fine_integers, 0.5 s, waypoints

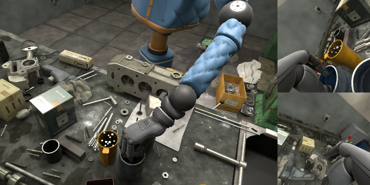R 524 79 366, 0 0 -100, 100 0 0, 96, tips 17 -13 122, 29 106 123, 6 107 125, -18 107 121. L 534 639 117, 22 23 -95, -96 22 -16, 10, tips 17 -27 124, 25 -64 125, 6 -44 73, -13 -41 65. Camera 712 892 647, -42 -61 -68, -87 49 9
52441,7922,36619,22219,22209,-44,9600,1683,-1268,12194,2906,10595,12350,560,10699,12462,-1797,10678,12108,53418,63937,11680,-17810,21899,619,1015,1743,-2748,12403,2510,-6449,12460,560,-4378,7318,-1318,-4071,6535

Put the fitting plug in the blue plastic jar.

52431,7926,36621,22217,22207,-37,9600,1682,-1267,12194,2905,10594,12350,560,10698,12462,-1797,10676,12109,53443,63933,15088,-17744,22003,602,1044,1661,-2805,12321,2492,-6459,12459,560,-4378,7418,-1318,-4071,6635
